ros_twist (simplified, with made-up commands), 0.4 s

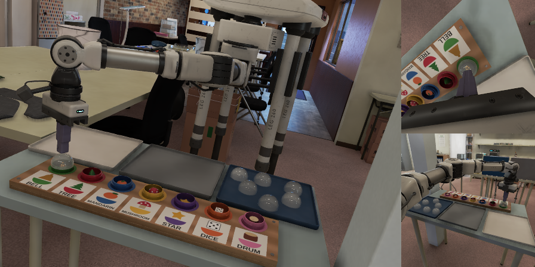R 881 -154 76, 1 0 -100, -15 -99 0, 0. Base. Camera 1405 417 411, -87 -38 -32, -45 88 17

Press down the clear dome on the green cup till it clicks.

twist: {linear: {x: 0.000, y: -0.001, z: -0.016}, angular: {x: 0.00, y: 0.00, z: 0.00}}
gripper: {position: 0.000}
cmd_vel: {linear: {x: 0.000, y: 0.000}, angular: {z: 0.000}}
